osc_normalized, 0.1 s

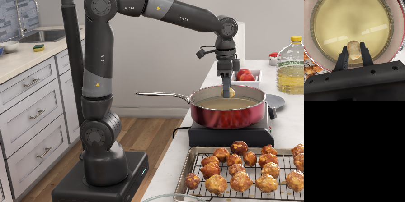R 460 157 167, 0 1 -100, 0 100 1, 31. Camera 641 -1303 670, -28 90 -33, 96 26 -9

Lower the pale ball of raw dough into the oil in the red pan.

[0.000, -0.001, -0.024, 0.000, 0.000, 0.000, 0.45]
